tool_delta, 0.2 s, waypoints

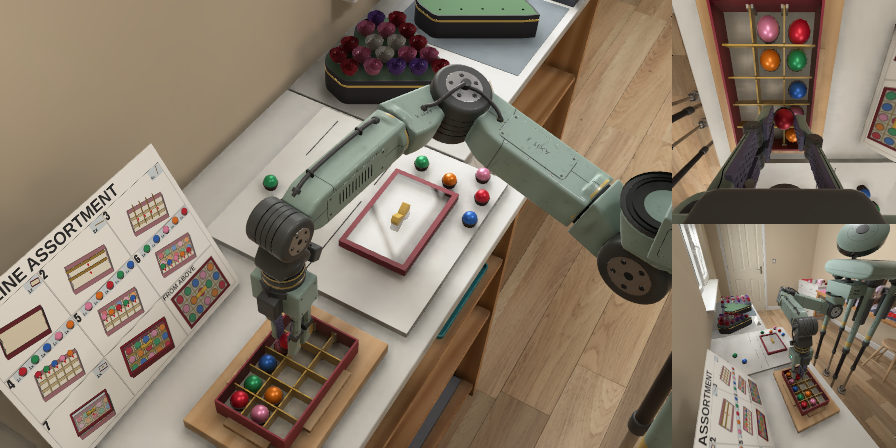R -73 1080 734, 0 100 0, -84 0 54, 26. Base. Camera 1183, 0 75 66, 100 0 0

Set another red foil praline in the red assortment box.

R525484511500501499496 B500500500
